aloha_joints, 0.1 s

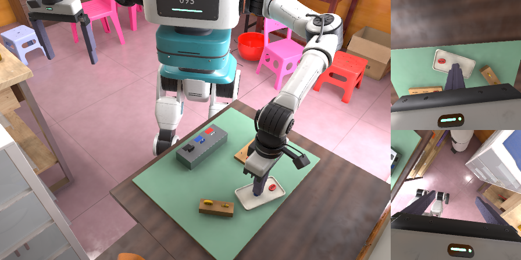R joints -24 129 40 108 -53 87 -141, 390 -297 270, 0 0 -100, 0 -100 0, 128. L joints 96 33 -113 62 -76 76 -93, 591 289 39, 0 0 -100, 88 -48 0, 0. Torso joints 303. Base. Camera 1078 211 728, -70 -14 -70, -19 98 0
[1.675, 0.583, -1.965, 1.076, -1.331, 1.318, -1.627, 0.00, -0.410, 2.258, 0.691, 1.892, -0.930, 1.524, -2.460, 1.00, 0.303, 0.000, 0.000, 0.000]

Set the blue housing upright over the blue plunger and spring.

[1.688, 0.588, -1.957, 1.064, -1.326, 1.338, -1.644, 0.23, -0.411, 2.258, 0.692, 1.892, -0.930, 1.524, -2.460, 1.00, 0.303, 0.000, 0.000, 0.000]
